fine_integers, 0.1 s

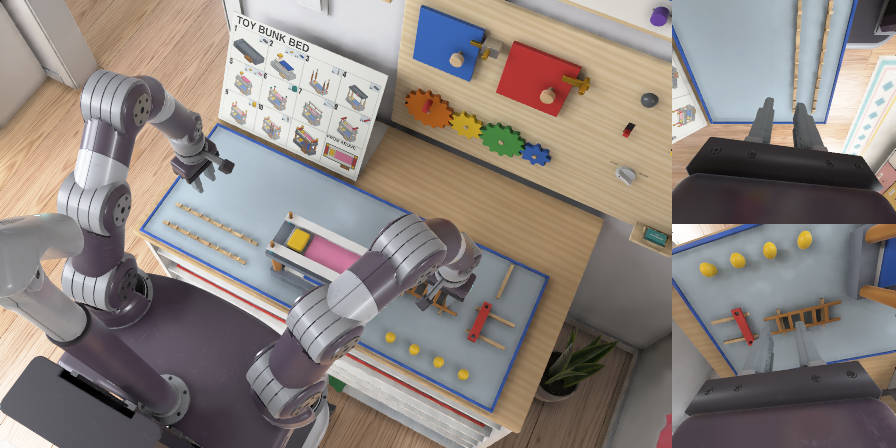R 416 -345 844, -1 2 -100, 5 100 2, 33. L 399 248 869, 0 0 -100, -98 18 0, 30. Base. Camera -105 -379 2188, 38 21 -90, 47 -88 -1
41571,-34523,84445,-793,-31349,-256,3295,39870,24798,86923,20122,-24114,-42,2954,0,0,0

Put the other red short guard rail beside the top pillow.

43015,-39825,80942,-520,-31430,-24,3405,39881,24791,86913,20122,-24109,-66,2954,-3,0,2
